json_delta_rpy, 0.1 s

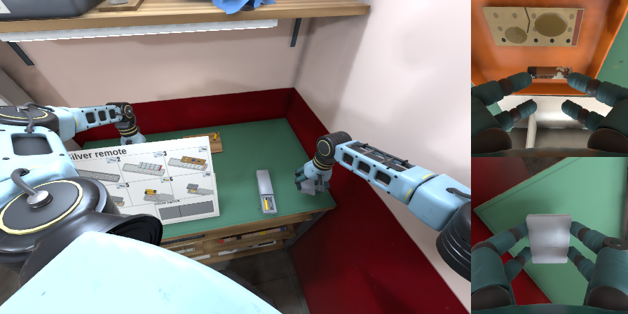R 545 -18 61, 0 0 -100, -31 95 0, 43, tips 18 -30 130, 19 29 131, -19 29 131, -19 -30 131. L 302 622 48, -18 -16 -97, 68 -74 0, 35, tips 19 26 110, 19 -26 110, -19 -22 109, -19 22 109. Base. Head 31 50. Camera 119 43 633, 54 33 -77, 52 -85 0

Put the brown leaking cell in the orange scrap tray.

{"right": {"grip": 0.25}, "left": {"position": {"x": -0.6, "y": -0.1, "z": -8.2}, "grip": 0.18}}
